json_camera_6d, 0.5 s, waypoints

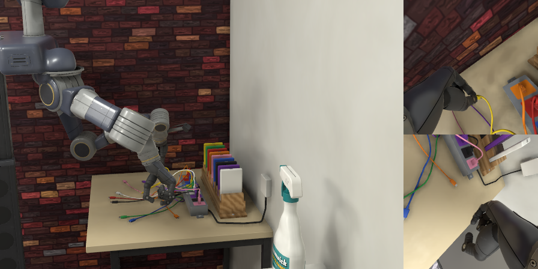R -140 220 1672, -21 97 -16, 88 25 41, 10, tips 18 29 106, 18 65 108, 6 43 74, -10 40 66, -21 39 60. L -156 119 2097, 0 97 26, 19 26 -95, 0, tips 15 -41 125, 17 -51 125, 7 -43 72, -10 -40 64, -21 -39 57. Base. Camera 739, -1 -97 -26
{"right": {"position": [-0.140, 0.220, 1.672], "rotation": [-0.437, 0.056, 0.898, 0.876, 0.254, 0.410], "gripper": 0.010, "thumb": [0.018, 0.029, 0.106], "index": [0.018, 0.065, 0.108], "middle": [0.006, 0.043, 0.074], "ring": [-0.010, 0.040, 0.066], "little": [-0.021, 0.039, 0.060]}, "left": {"position": [-0.156, 0.119, 2.097], "rotation": [0.981, -0.054, 0.187, 0.194, 0.257, -0.947], "gripper": 0.000, "thumb": [0.015, -0.041, 0.125], "index": [0.017, -0.051, 0.125], "middle": [0.007, -0.043, 0.072], "ring": [-0.010, -0.040, 0.064], "little": [-0.021, -0.039, 0.057]}, "base": [0.000, 0.000, 0.000]}

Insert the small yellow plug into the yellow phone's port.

{"right": {"position": [-0.140, 0.221, 1.672], "rotation": [-0.435, 0.049, 0.899, 0.875, 0.257, 0.409], "gripper": 0.009, "thumb": [0.017, 0.029, 0.106], "index": [0.018, 0.065, 0.107], "middle": [0.007, 0.043, 0.074], "ring": [-0.010, 0.040, 0.066], "little": [-0.021, 0.039, 0.059]}, "left": {"position": [-0.162, 0.084, 2.077], "rotation": [0.996, 0.017, -0.091, -0.091, 0.307, -0.947], "gripper": 0.000, "thumb": [0.016, -0.053, 0.120], "index": [0.018, -0.039, 0.121], "middle": [0.007, -0.043, 0.066], "ring": [-0.010, -0.040, 0.059], "little": [-0.021, -0.040, 0.053]}, "base": [0.000, 0.000, 0.000]}
